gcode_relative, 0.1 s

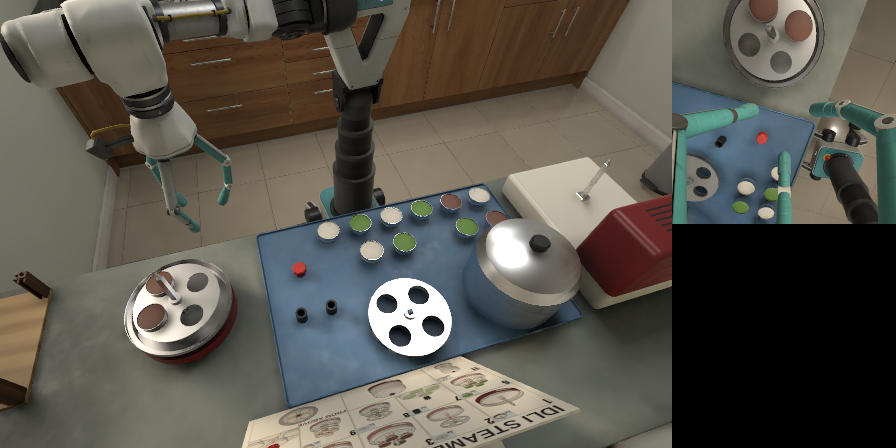R 457 -503 261, 1 -1 -100, -95 32 -1, 64, tips 0 -38 199, 33 19 199, -33 19 200. Base. Camera 922 -424 734, -58 21 -79, 36 93 -1

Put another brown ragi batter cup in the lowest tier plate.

G91 G1 X-0.2 Y23.4 Z-6.0 A-0.2 B0.0 C0.6 S64.5
